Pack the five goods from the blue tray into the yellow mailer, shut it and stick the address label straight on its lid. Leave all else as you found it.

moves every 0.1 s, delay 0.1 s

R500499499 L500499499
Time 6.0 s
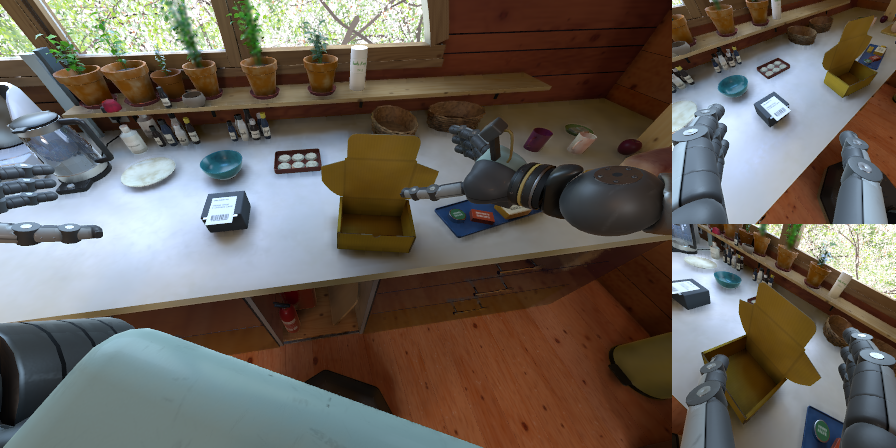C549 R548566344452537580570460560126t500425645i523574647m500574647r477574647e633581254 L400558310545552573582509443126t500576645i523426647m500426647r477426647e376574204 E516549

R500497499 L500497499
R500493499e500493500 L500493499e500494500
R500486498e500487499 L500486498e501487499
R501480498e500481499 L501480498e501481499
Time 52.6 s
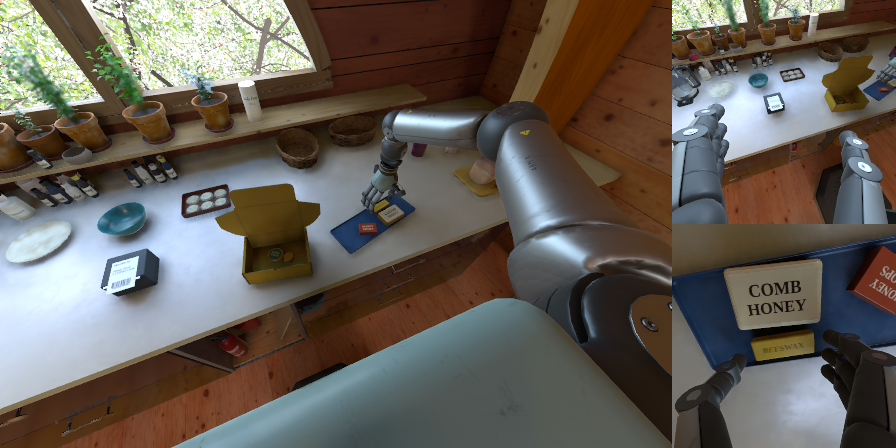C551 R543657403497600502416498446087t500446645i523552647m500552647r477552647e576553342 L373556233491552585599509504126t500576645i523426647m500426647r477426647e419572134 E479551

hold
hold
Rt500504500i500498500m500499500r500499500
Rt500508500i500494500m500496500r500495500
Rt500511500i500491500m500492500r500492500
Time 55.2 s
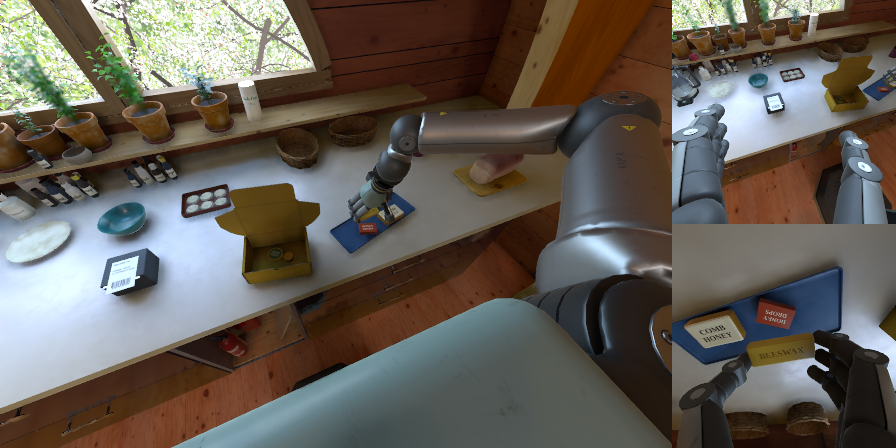C551 R524637373486595528408498460070t500454645i523540647m500542647r477535647e600545332 L373556233492552585599509504126t500576645i523426647m500426647r477426647e418572134 E479551

R462495464502507503500e466495518
R460497468499507502500e454495521
R458498471497507501500e447494520
R455498475496507500500e438493518
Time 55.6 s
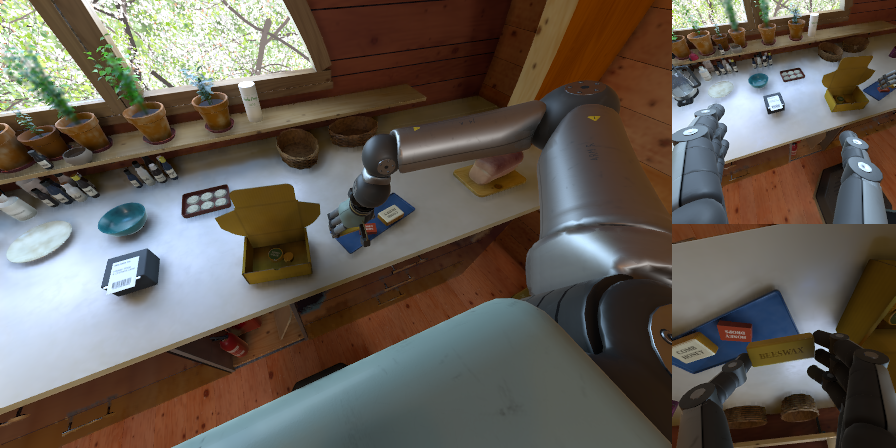C551 R508635357485593534405495470070t500454645i523540647m500542647r477535647e587543338 L373557233491552585599509505126t500576645i523426647m500426647r477426647e418572134 E479551

R453498478494507499500e435486513
R452499482492507498500e435485507
R452500484491507498500e439492502
R451501486490507498500e443493498
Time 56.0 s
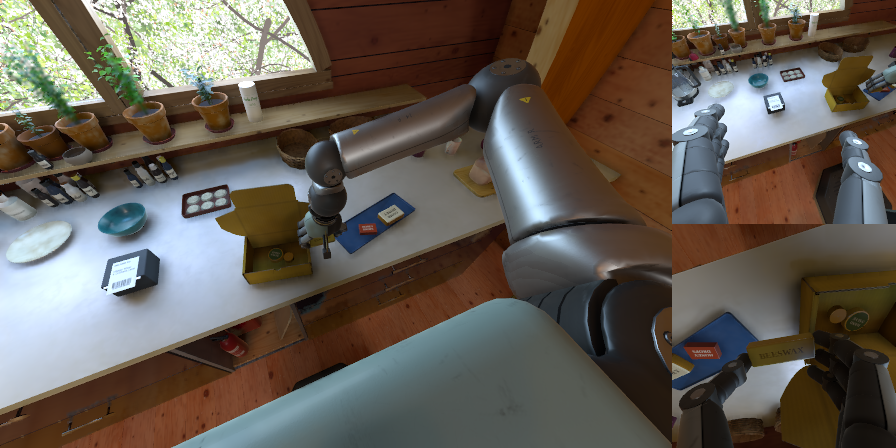C551 R488635348490596527402495481070t500454645i523540647m500542647r477535647e560538344 L373557233491552585599509505126t500576645i523426647m500426647r477426647e419572134 E479551

R452501489489506498500e445494494
R452501491489506498500
R455501492489506498500
R467501494492504498500e464501490
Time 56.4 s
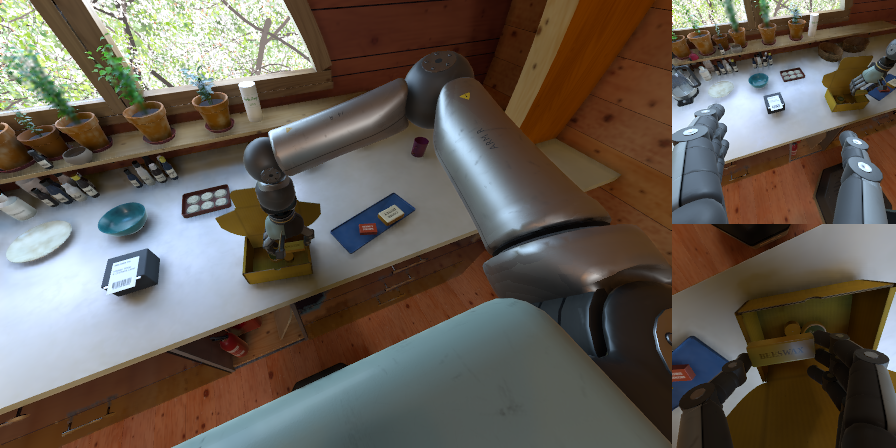C551 R466636342496599512400497492070t500454645i523540647m500542647r477535647e536537342 L373557233491552585599509505126t500576645i523426647m500426647r477426647e419572134 E479551

R480500496495502499500e476493491
R492499498e489494495
R499499499
hold
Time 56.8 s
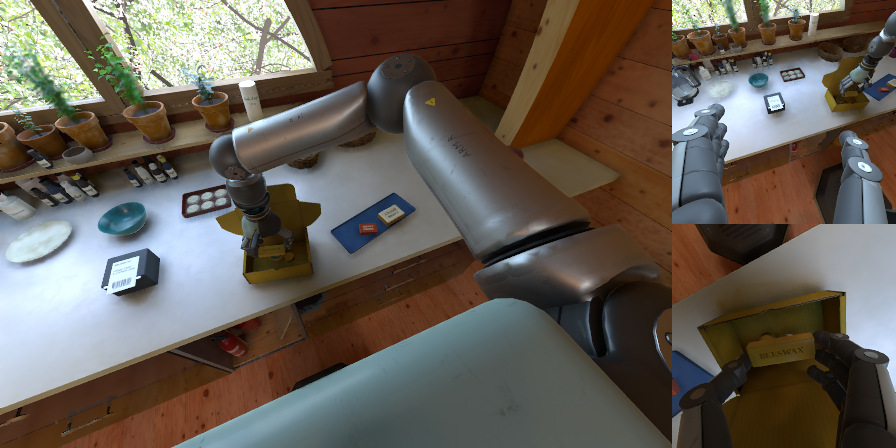C551 R456637340499600503400499496070t500454645i523540647m500542647r477535647e525536338 L374557233492552585600509505126t500576645i523426647m500426647r477426647e419572134 E479551

hold
R502506497
R504515494
R504529495500501501500
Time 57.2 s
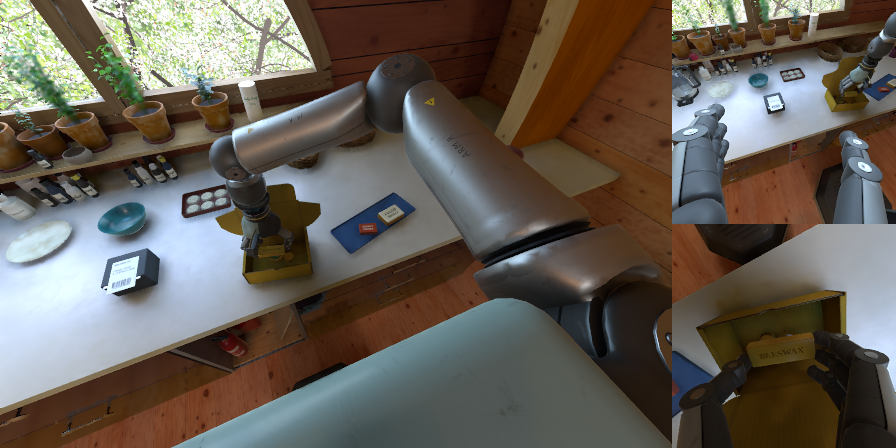C551 R455638340498600504400498496070t500454645i523540647m500542647r477535647e524536338 L374556233492552585599509504126t500576645i523426647m500426647r477426647e419572134 E479551

R503539496
R502537498
R501529499
R501519499
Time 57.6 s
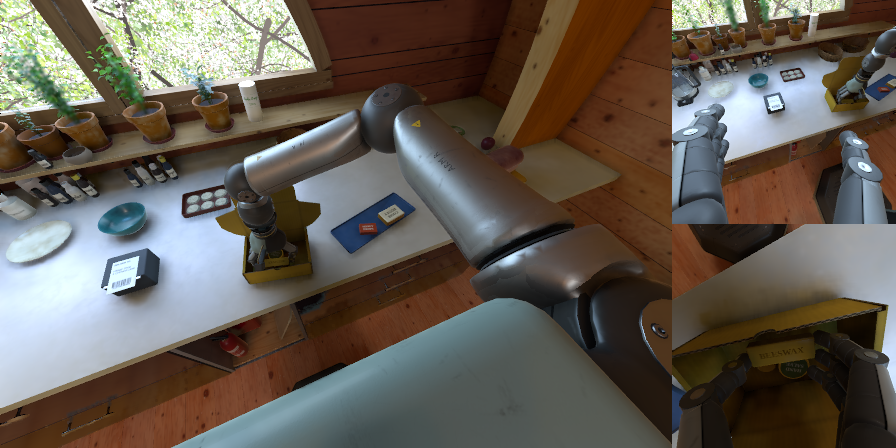C551 R456652339498600503400498497070t500454645i523540647m500542647r477535647e523546339 L374556233492552585599509505126t500576645i523426647m500426647r477426647e419572134 E479551

R502512499t500507500i500495500m500495500e496505498
R502506500t500502500i500498500m500498500
R501502500t500499500i500501500m500501500
Rr500501500
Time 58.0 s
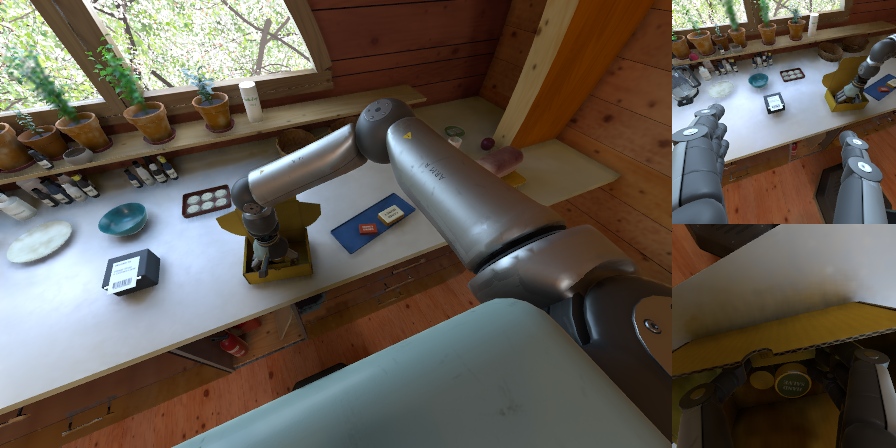C551 R456659339498600504400498497071t500454645i523541647m500543647r477535646e522550339 L374557233492552585599509504126t500576645i523426647m500426647r477426647e419573134 E479551

Rt500499500i500501500m500501500r500502500
Rt500499500i500501500m500501500
Rt500497500i500503500m500503500r500504500
Rt500493500i500508500m500506500r500509500
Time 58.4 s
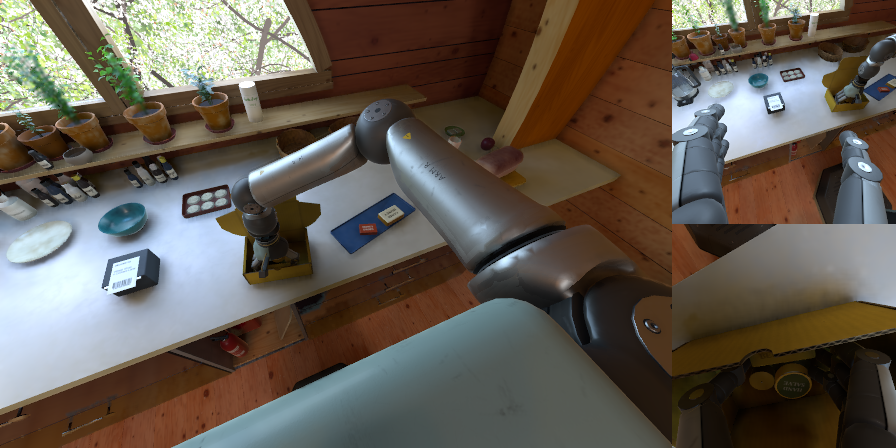C551 R456659339498600504400498497074t500452645i523542647m500544647r477536646e522550339 L374557233492552585599509504126t500576645i523426647m500426647r477426647e419573134 E479551

Ri500508500m500506500r500513500
Rt500496500r500512500
Rt500499500
Rt500501500
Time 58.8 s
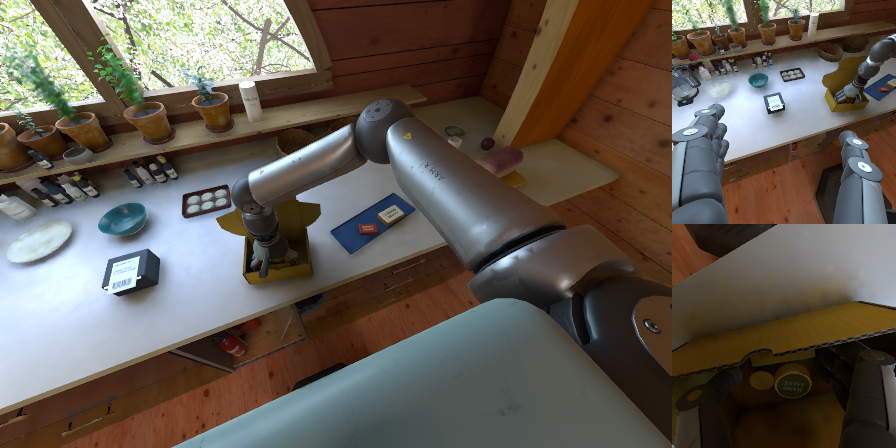C551 R456659339498600504400498497085t500447645i523549647m500550647r477547647e522550339 L374557233492552585599509505126t500576645i523426647m500426647r477426647e419573134 E479551

R501498500
R501490500
R501480499
R502466499
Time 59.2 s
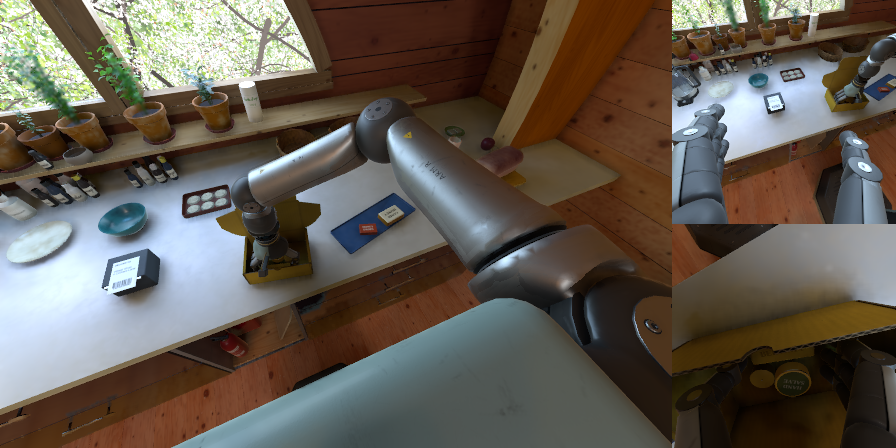C551 R456658339498600504400498497085t500448645i523550647m500550647r477550647e522549339 L374557233492552585600509504126t500576645i523426647m500426647r477426647e419573134 E479551

R503454500500499500500t500503500i500499500m500498500r500498500
R507450502502496499500t500506500i500495500m500495500r500495500
R512456504503493499500e511467498
R520473509505489499500i500495500m500495500r500495500
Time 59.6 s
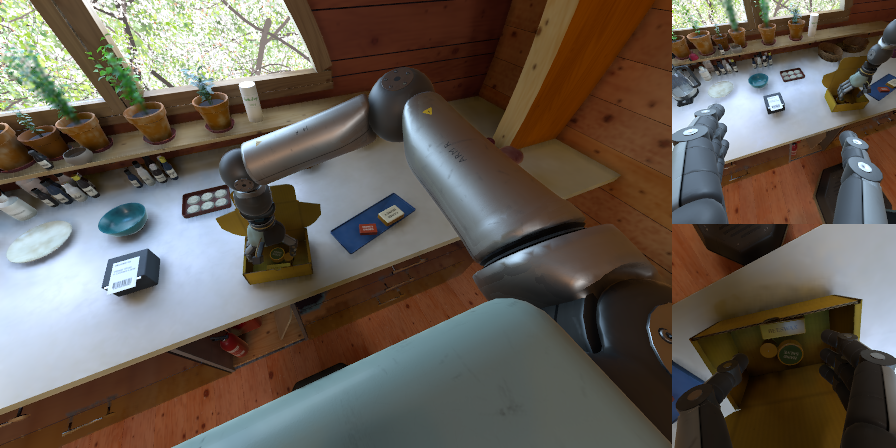C551 R457640339498600505400498494081t500450645i523549647m500549647r477549646e526538339 L374557233492552585600509504126t500576645i523426647m500426647r477426647e419573134 E479551

R526489512508485498500i500496500m500496500r500496500
R529497513509483498500
R529498514509483499500t500502500
R529499514508483499500t500500501
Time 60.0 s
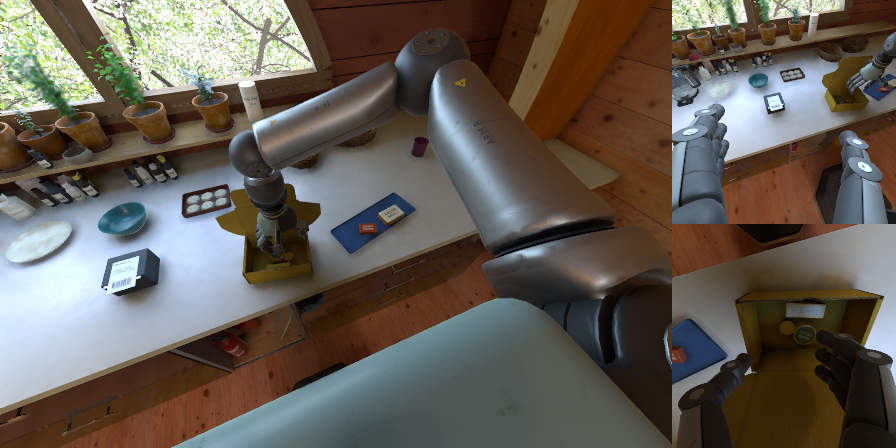C551 R467632344498599515404502474073t500453645i523544647m500544647r477544646e534529340 L374556233492552585600509504126t500576645i523426647m500426647r477426647e419572134 E479551

R529498513509484498500t500504500i500497500m500497500r500497500e523490501
R529498513509483498500t500501500i500499500m500499500r500499500e524489500
R530498513509483498500t500502500i500499500m500499500r500499500
R530498514508483499500i500501500m500501500r500501500
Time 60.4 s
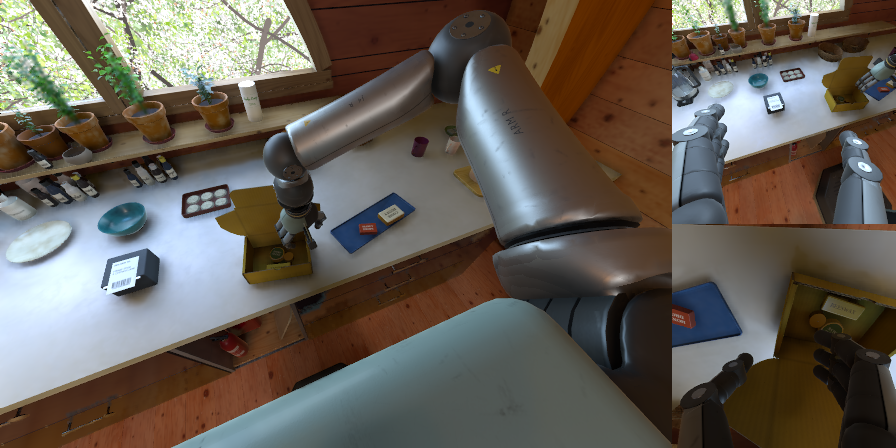C551 R479632351495596527413509451069t500455645i523542647m500542647r477542646e546525341 L373556233492552585600509504126t500576645i523426647m500426647r477426647e419572134 E479551

R530499514508483499500
R530500514507483498500
R531500514506482497500
R531501515505482497500e549514497
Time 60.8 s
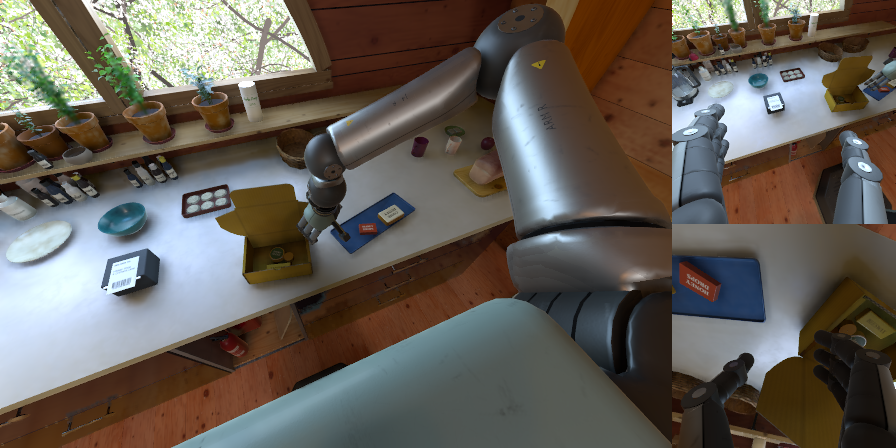C551 R492632357489593536429518432069t500456645i523542647m500542647r477542646e561524341 L373557233492552585600509504126t500576645i523426647m500426647r477426647e419572134 E479551

R531502515503481498500e554522494
R532503516502481497500e552521490
R532504516501481496500
R530505516500482495500
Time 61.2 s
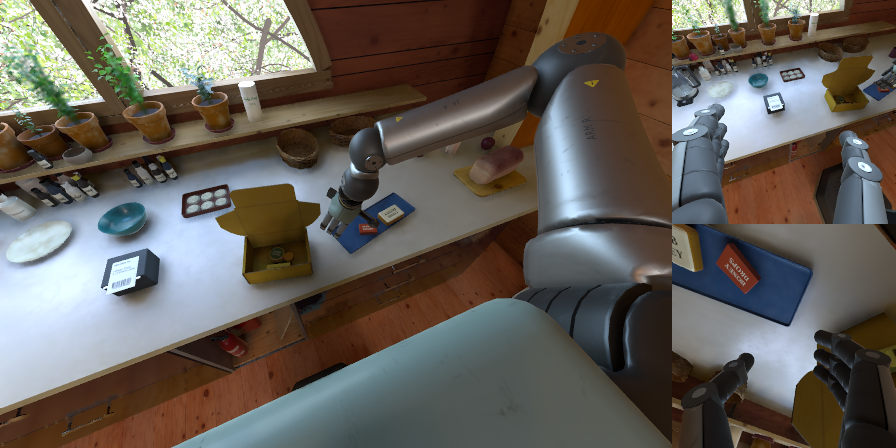C551 R505632364482591536452524416069t500456645i523543647m500542647r477542646e583531338 L373556233492552585600509504126t500576645i523426647m500426647r477426647e418572134 E479551

R529505516499482495500e534515487
R528505515497482495500e527515489
R529507514496482494500e516507492
R528507515495482493500e510505495
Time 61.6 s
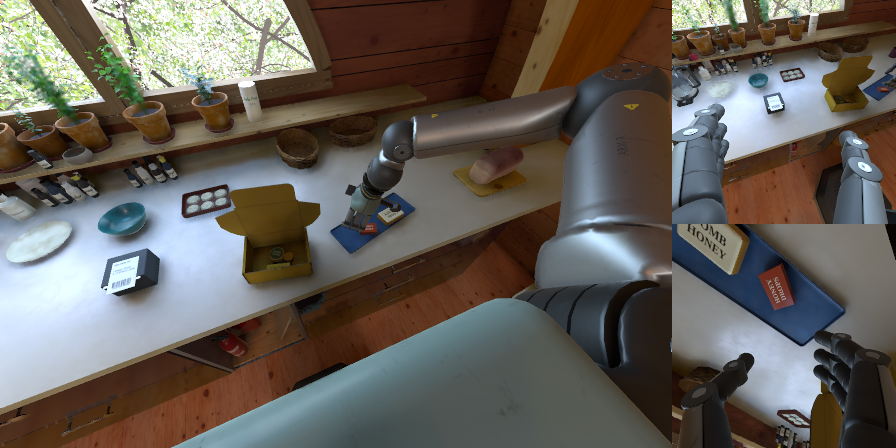C551 R517635371480594529478524405069t500456645i523543647m500543647r477542646e597537333 L373557233492552585600509504126t500576645i523426647m500426647r477426647e418572134 E479551

R527508515495483493500e505508498
R526508514495483493500e499504501
R526508513494483493500e494502504
R526508514494483493500e490499506
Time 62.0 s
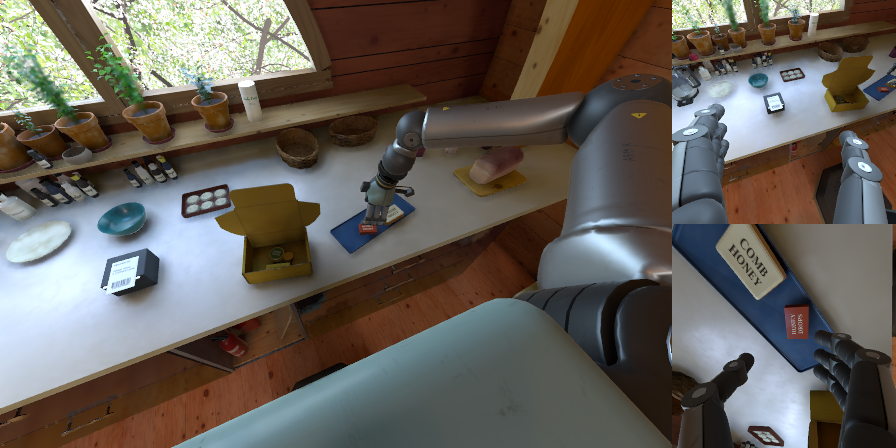C551 R529639377484597516506517402069t500456645i523543647m500543647r477542646e600539331 L373556233491552585599509504126t500576645i523426647m500426647r477426647e418572134 E479551

R526509514494483492500e488498507
R525508514495484492500e487505508
R526508514494484492500e485507509
R526509513494484493500e481503510
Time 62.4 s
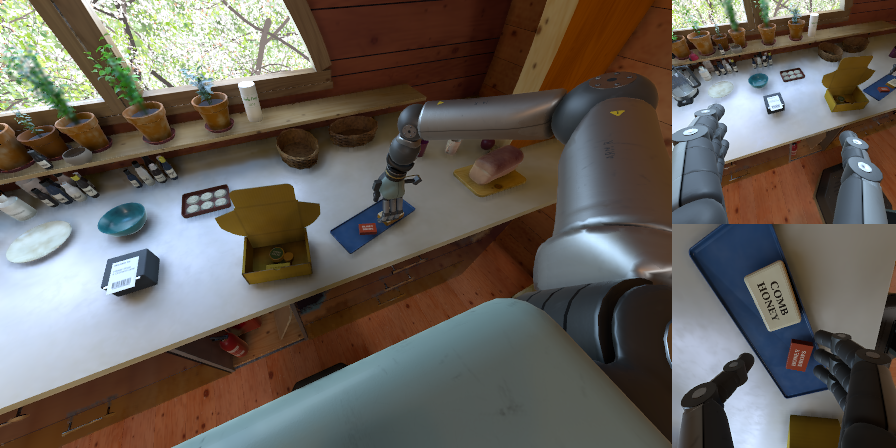C551 R541643383492600504532506406069t500456645i523543647m500543647r477542646e595540334 L373556233491552585599509505126t500576645i523426647m500426647r477426647e418572134 E479551

R524508513495484493500
R518505510496488495500
R512503506498492497500
R506501502499496498500
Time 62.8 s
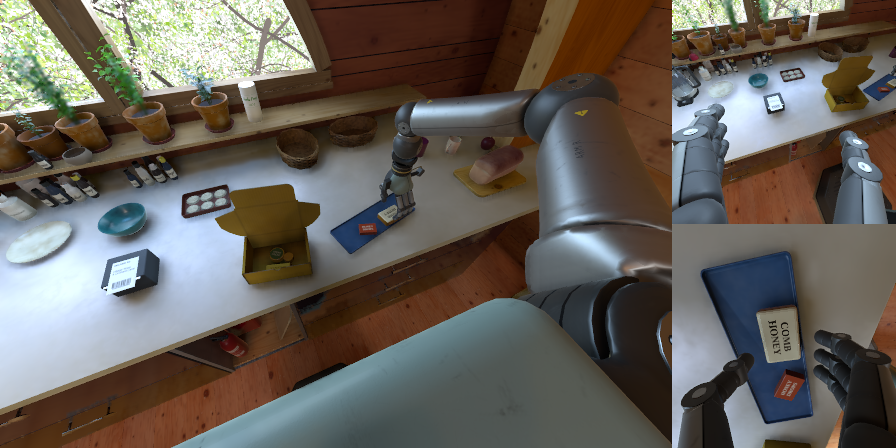C551 R551647389502600495552495415069t500456645i523543647m500543647r477542646e587541338 L373557233491552585599509505126t500576645i523426647m500426647r477426647e419572134 E479551

hold
hold
hold
R499507500501500500500
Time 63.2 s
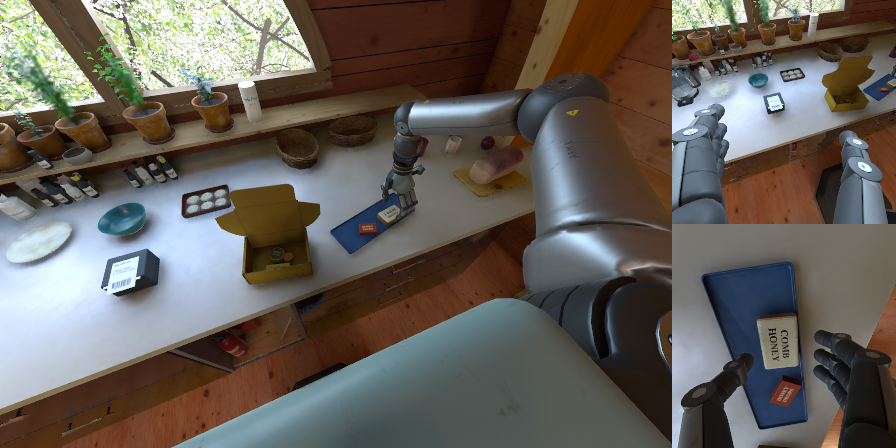C551 R552647389504600494555493417069t500456645i523543647m500543647r477542646e586541339 L373557233491552585599509505126t500576645i523426647m500426647r477426647e419572134 E479551

R498515501e499515502
R498519501
R500519501
R500515500
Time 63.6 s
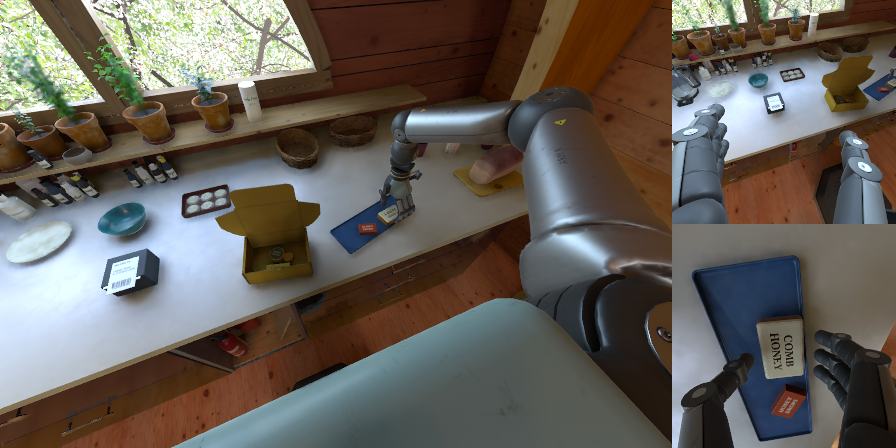C551 R552654390504600494555493417069t500456645i523543647m500543647r477542646e585546339 L373557233491552585599509504126t500576645i523426647m500426647r477426647e418572134 E479551

R500512499
R500506499
hold
hold
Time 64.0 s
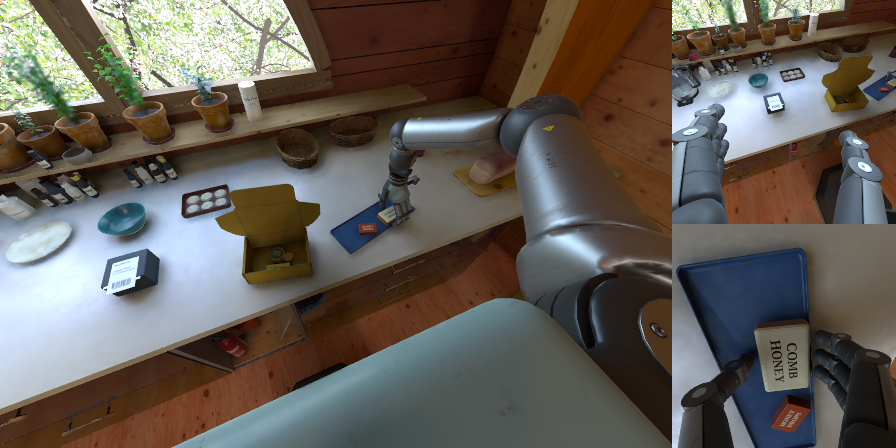C551 R552658390504600494555493417069t500456645i523543647m500543647r477542646e583549340 L373557233491552585599509504126t500576645i523426647m500426647r477426647e419572134 E479551

Rt500501500i500498500m500498500r500498500
Rt500505500i500495500m500495500r500495500
Rt500508500i500491500m500491500r500491500
Rt500511500i500489500m500489500r500489500
Rt500512500i500488500m500488500r500488500
Rt500512500i500488500m500488500r500488500
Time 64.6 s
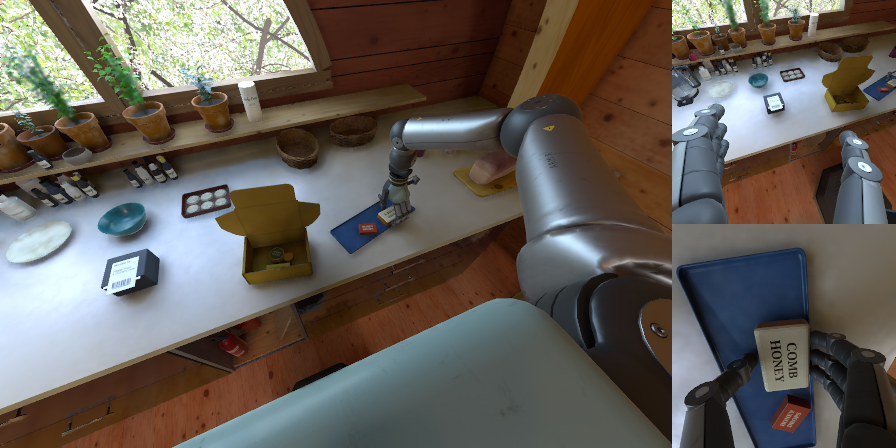C551 R552658390504600495555493417056t500462645i523535647m500535647r477535647e583549340 L373557233491552585599509505126t500576645i523426647m500426647r477426647e419572134 E479551

Rt500502500i500498500m500499500r500499500
Rt500506498i500496499m500497499r500498499
Rt500506498i500495499m500497499r500498499
R500496499
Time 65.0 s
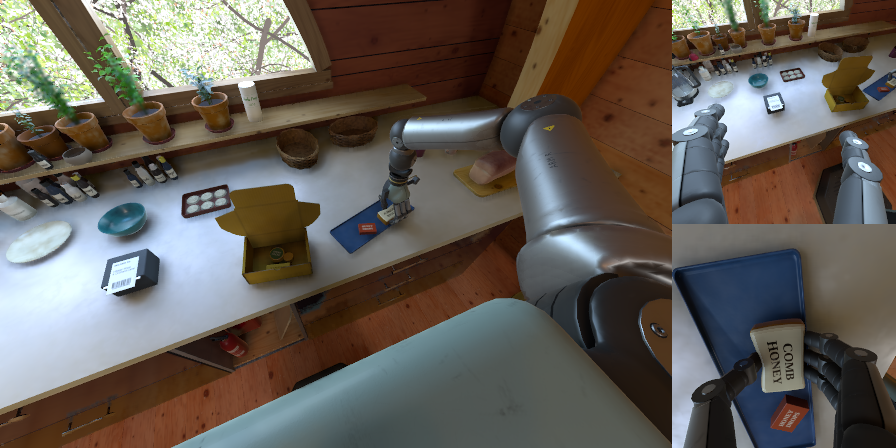C551 R552658390504600495555493417042t500469645i523530647m500528646r477529646e583549340 L373557233491552585599509504126t500576645i523426647m500426647r477426647e419572134 E479551

R500491499
R501485499
R500480499r500498500
R496469495501502501500
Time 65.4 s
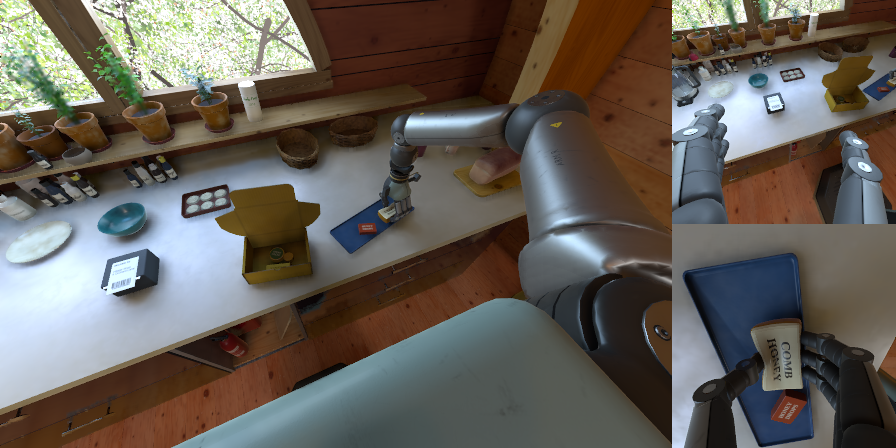C551 R552654390504600495555494417037t500472644i523526647m500526646r477527646e584547339 L373556233491552585599509504126t500576645i523426647m500426647r477426647e419572134 E479551

R490461491502504502500r500498500
R479468482505508505500
R469481474506513507500
R465489471507515508500
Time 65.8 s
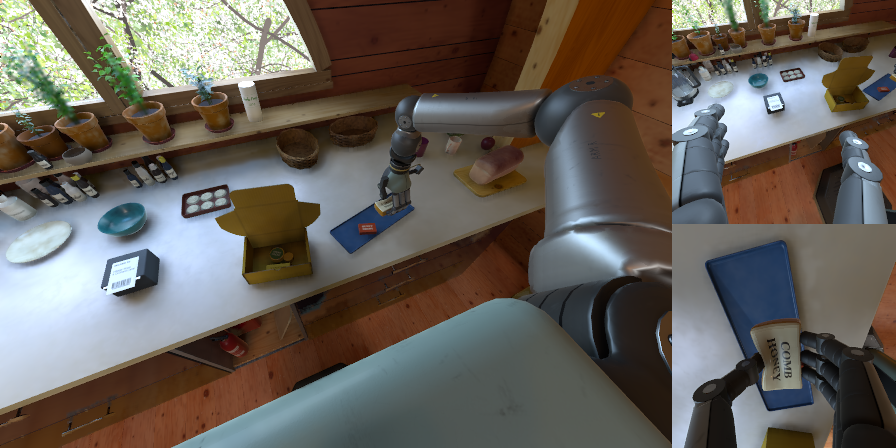C551 R545641384498600500547501412036t500472644i523526647m500526646r477526646e591541336 L373557233492552585599509504126t500576645i523426647m500426647r477426647e419572134 E479551

R464492471507514509500r500498500
R464494471507514509500e512502493
R464494470507515509500e509500495
R464493470506515509500t500504500m500498500
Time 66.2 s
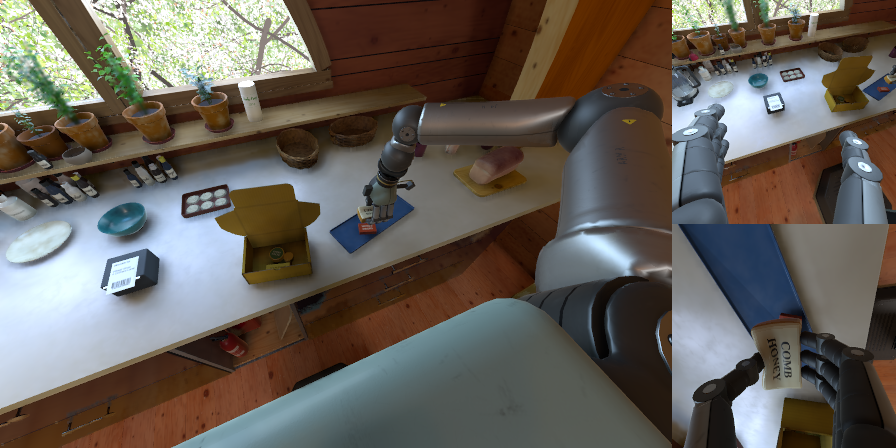C551 R528638372487598513526516405036t500472644i523526647m500526646r477526646e599542332 L373556233491552585599509504126t500576645i523426647m500426647r477426647e418572134 E479551

R462493470506515509500
R459494472505516508500
R457495473503517507500i500497500m500498500r500498500
R454496474501517505500t500504499e457494520
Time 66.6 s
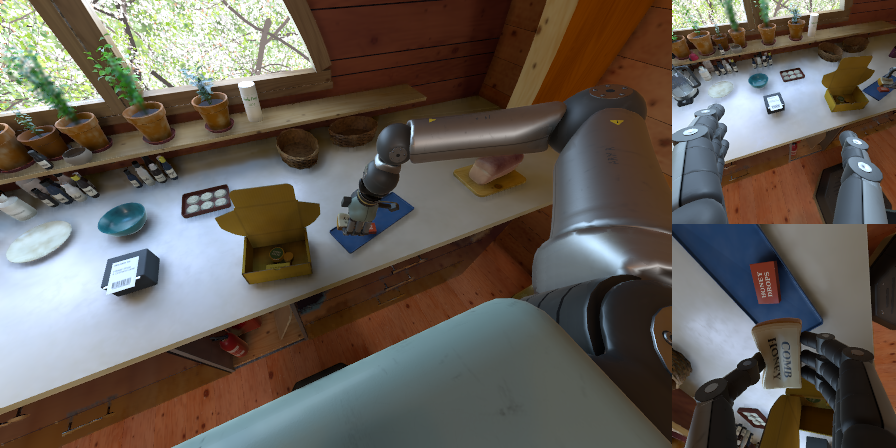C551 R511635361480595525500526403035t500473645i523526647m500526646r477526647e596543334 L373556233491552585599509505126t500576645i523426647m500426647r477426647e418572134 E479551

R452496476499517504500m500497499r500497499
R451496479496516502500i500497499
R451497482493516501500
R453498487491516499500m500498500
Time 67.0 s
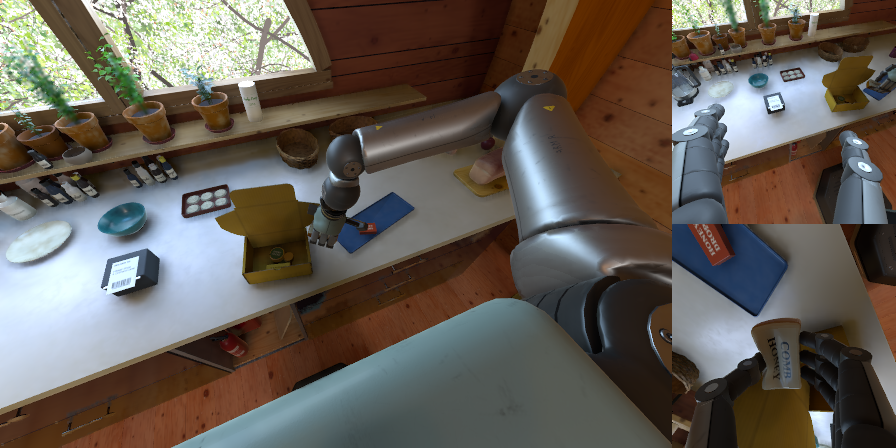C551 R490634351482595527476522406033t500473645i523525647m500525646r477525646e574542342 L373556233491552585599509505126t500576645i523426647m500426647r477426647e419572134 E479551

R455500490489515498500r500498500
R457500493487513497500e444496499
R460501496486512496500e447490495
R463500498486510496500e450492492
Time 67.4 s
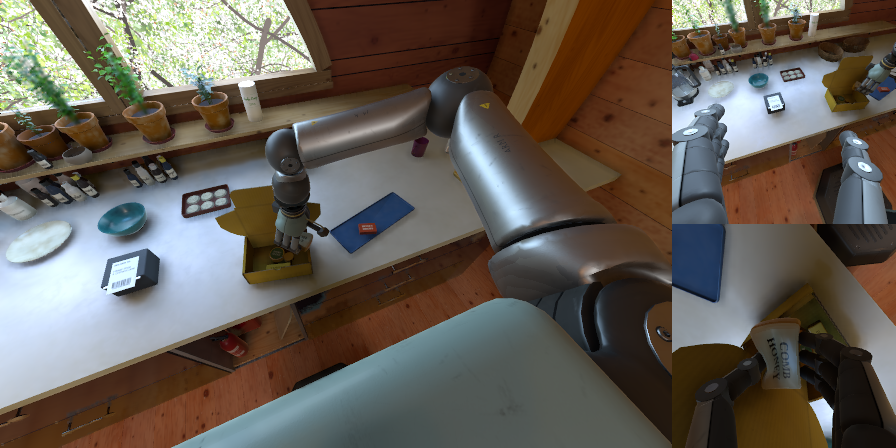C551 R470635347491599513456507410033t500473645i523524646m500524646r477524646e548541344 L373557233491552585599509505126t500576645i523426647m500426647r477426647e419572134 E479551

R467501499487509497500e455494490
R476501500490507498500e469498492
R485499500494505499500e479501494
R495499499
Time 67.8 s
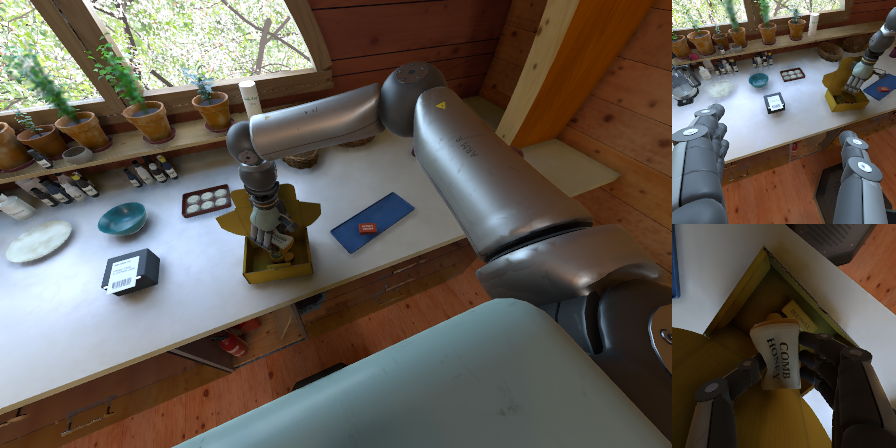C551 R457636346496600496445495417033t500473645i523524646m500524646r477524646e530539341 L374557233491552585599509505126t500576645i523426647m500426647r477426647e419572134 E479551

R500499499
hold
hold
R502504500499500500500
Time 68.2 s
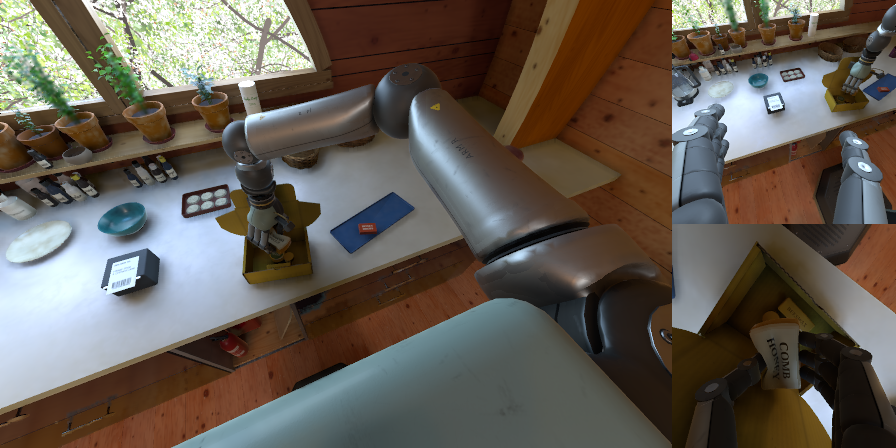C551 R456636346496600495444494417033t500473645i523524646m500524646r477524646e528539340 L374556233491552585599509505126t500576645i523426647m500426647r477426647e419572134 E479551

R502511499
R502522499
R503529499
R502529499
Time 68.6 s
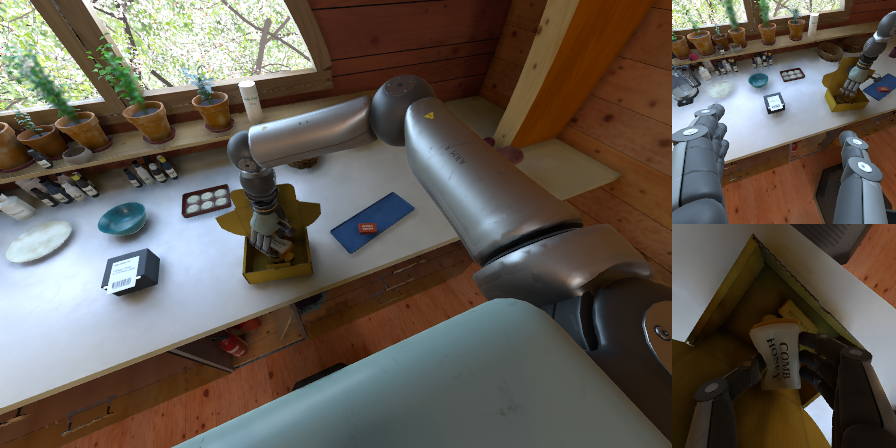C551 R457643346497600494444493417033t500473645i523524646m500524646r477524646e527543340 L374556233492552585599509505126t500576645i523426647m500426647r477426647e419572134 E479551

R501524499
R501517500
R501510499
R501504499t500499500i500503500m500503500r500503500
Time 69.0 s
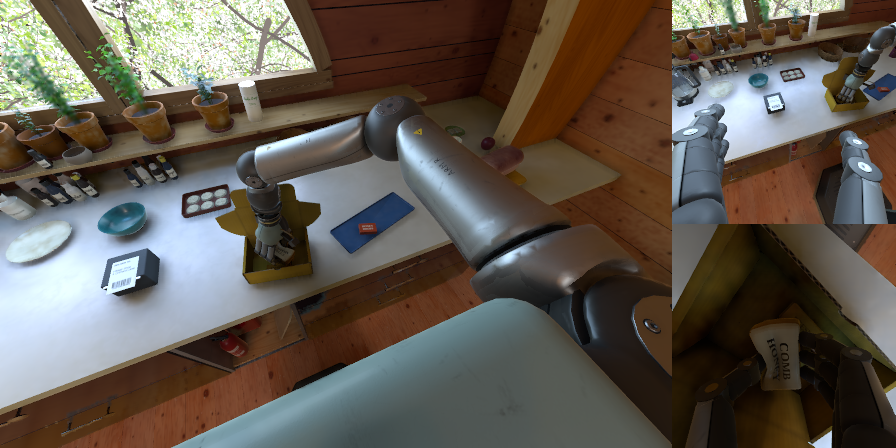C551 R457653346497600494444493417033t500473645i523524646m500524646r477524646e526550340 L374557233492552585599509504126t500576645i523426647m500426647r477426647e419572134 E479551

Rt500491500i500510500m500510500r500510500
R501500500499500500500t500486500i500515500m500515500r500515500
Rt500486500i500514500m500514500r500514500
Ri500509500m500509500r500509500
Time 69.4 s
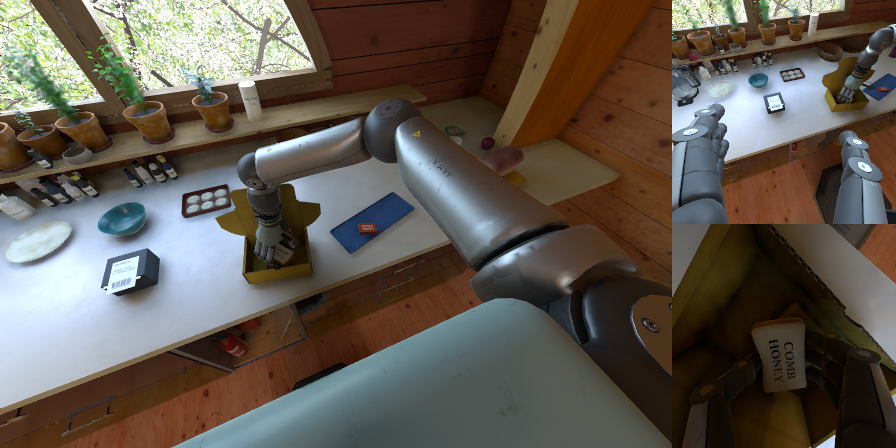C551 R457654346497600494444493417052t500465645i523534647m500534647r477535647e525551340 L374557233492552585599509505126t500576645i523426647m500426647r477426647e419572134 E479551

R502499499t500495500r500504500
hold
R501498499
R501492499
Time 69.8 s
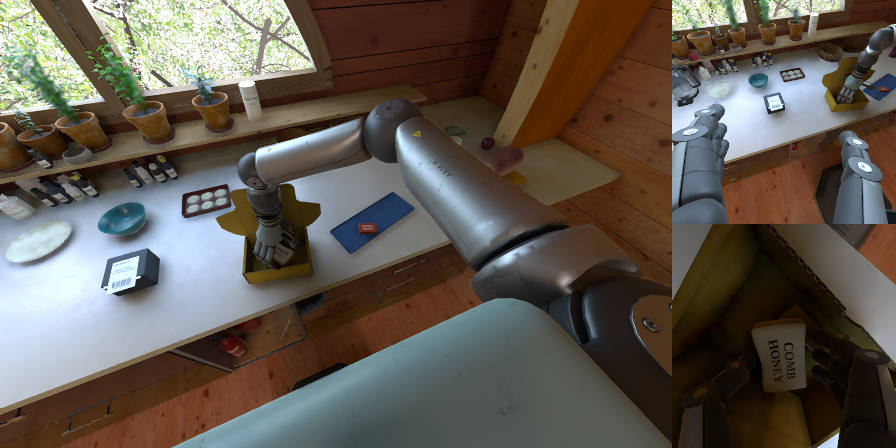C551 R457654346497600494444493417065t500458645i523540646m500540647r477540647e525551340 L374556233492552585599509504126t500576645i523426647m500426647r477426647e419572134 E479551

R501483500
R501469500
R503458500501500501500t500498500i500502500m500502500r500502500
R513458501503503502500e519472503
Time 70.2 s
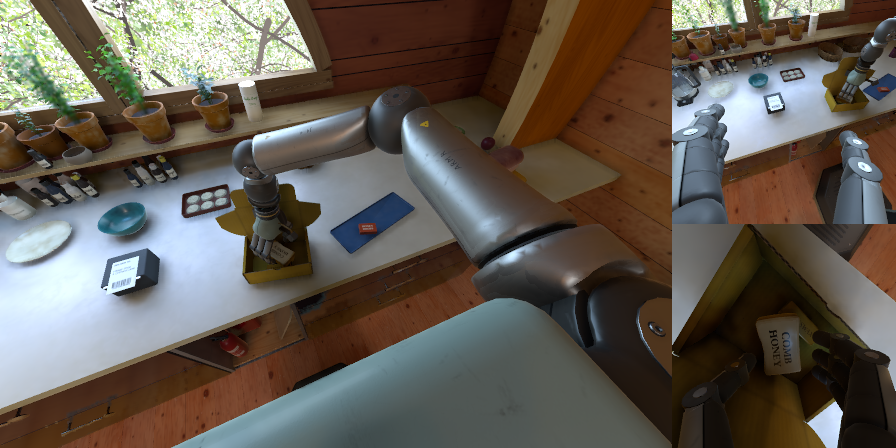C551 R457644346496600494444493417065t500458645i523540646m500540647r477540647e527546340 L374557233492552585600509504126t500576645i523426647m500426647r477426647e419572134 E479551

R523465503504507503500t500498500i500502500m500502500r500502500
R534479505506511504500
R540491506508514505500
R543497506509514505500
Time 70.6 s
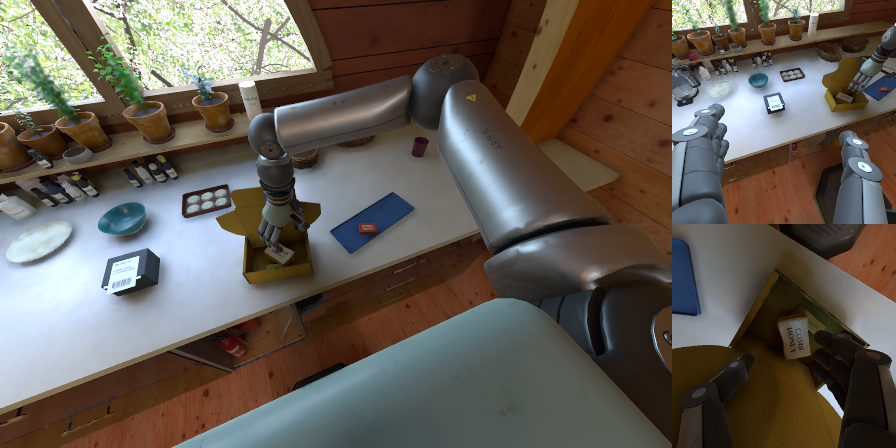C551 R468632348491600503435496424068t500456645i523542646m500542647r477542647e541537343 L374557233492552585600509504126t500576645i523426647m500426647r477426647e419572134 E479551

R543497507508514505500
R544500509507515505500
R546503512505516504500e546501495
R547507515502517502500
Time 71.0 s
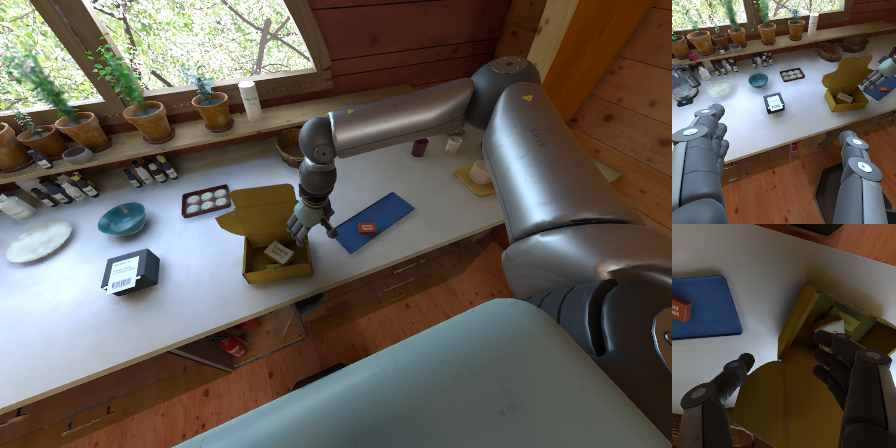C551 R486632352485597517420498441068t500456645i523542646m500542647r477542647e563538344 L373556233492552585600509504126t500576645i523426647m500426647r477426647e419572134 E479551

R546510517500517501500
R546513519498516500500
R544514521496515500500
R543516522495516499500e525508492
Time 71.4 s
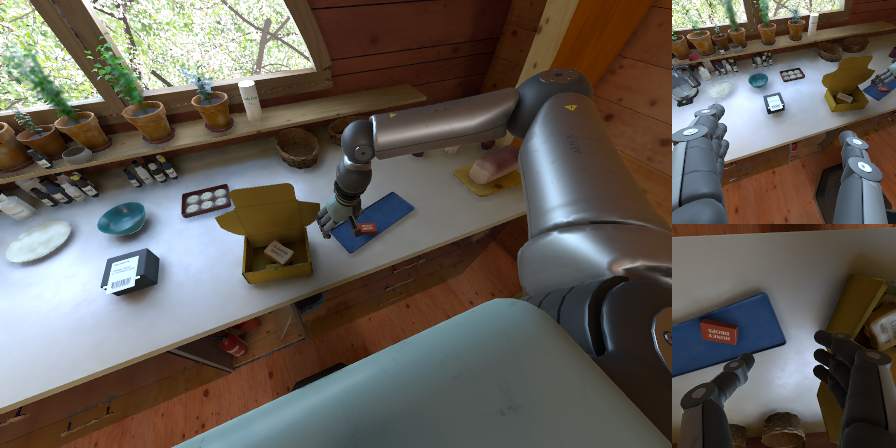C551 R506636360489597519407497462068t500456645i523542646m500542647r477542647e580541341 L373556233492552585600509504126t500576645i523426647m500426647r477426647e418572134 E479551

R542517522494516498500e520507493
R539517523494515498500e516507494
R535517521494513499500e510508496
R526513515495509499500
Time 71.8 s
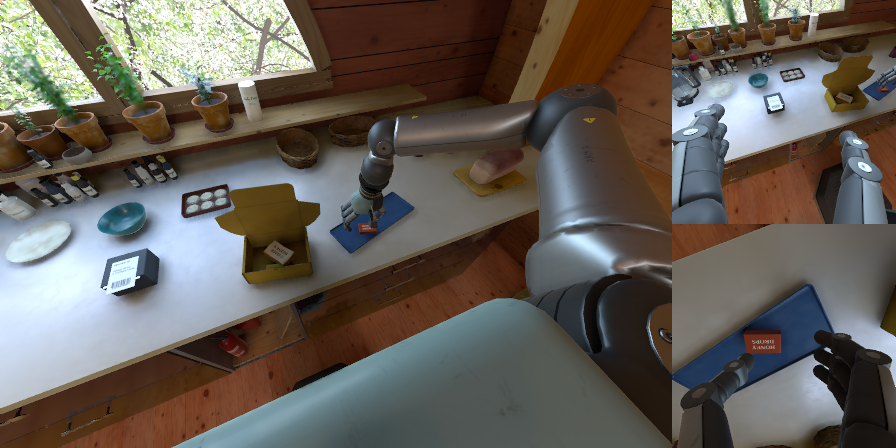C551 R523644370494599512401496485068t500456645i523542646m500542647r477542647e590544337 L373556233492552585599509504126t500576645i523426647m500426647r477426647e418572134 E479551

R517508510497506499500
R508503504498503499500
R503500501
hold
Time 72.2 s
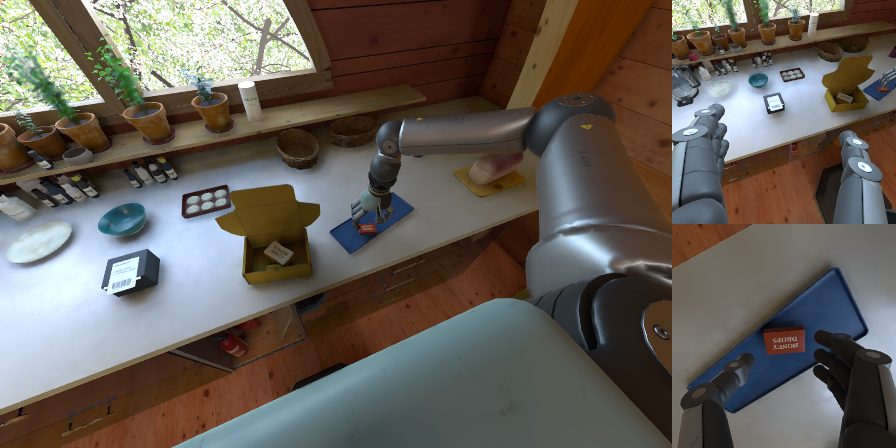C551 R530648374496600508400497493068t500456645i523542646m500542647r477542647e591547337 L373557233491552585599509505126t500576645i523426647m500426647r477426647e419573134 E479551

R500499499
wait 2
R499506500
R498514501501500501500
R499518501
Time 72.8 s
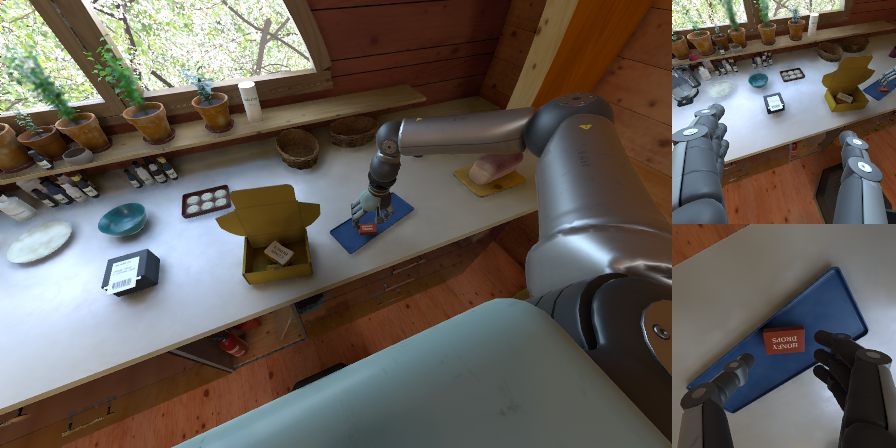C551 R529649374496600508400497493068t500456645i523542646m500542647r477542647e591548337 L373557233491552585599509505126t500576645i523426647m500426647r477426647e419573134 E479551

R500517501501499500500
R500515500
R500512499
R500506499
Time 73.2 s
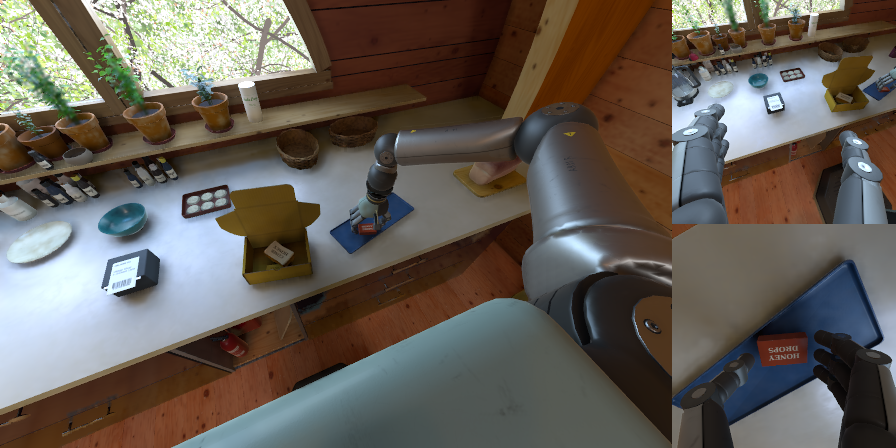C551 R529657375496600509400497492068t500456645i523542646m500542647r477542647e589551338 L373557233491552585599509504126t500576645i523426647m500426647r477426647e419573134 E479551

hold
hold
Rt500502500i500498500m500498500r500498500
Rt500505500i500495500m500495500r500495500
Rt500509500i500491500m500491500r500491500
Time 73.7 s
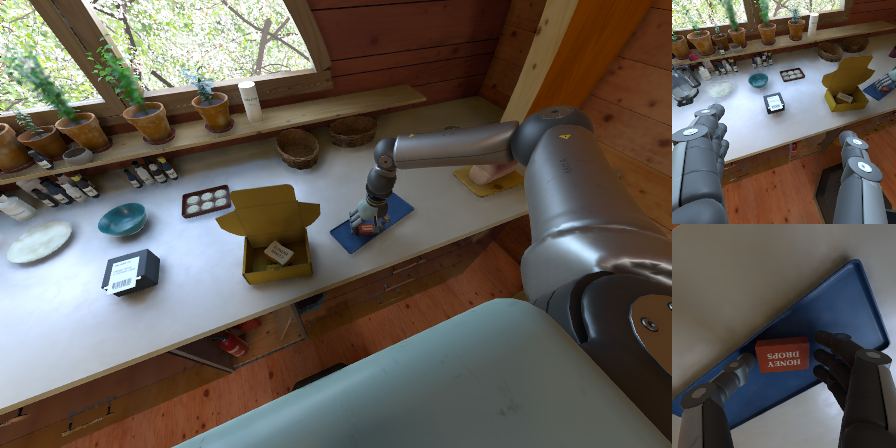C551 R529659375496600509400497492067t500457645i523542646m500542647r477542647e589552338 L373557233491552585599509505126t500576645i523426647m500426647r477426647e419573134 E479551

Rt500505500i500495500m500495500r500495500
Rt500505500i500495500m500495500r500495500
Rt500501500i500499500m500499500r500499500
Rt500505500i500498500m500498500r500498500
hold
R501498499m500497500
R501493500i500498500r500497500
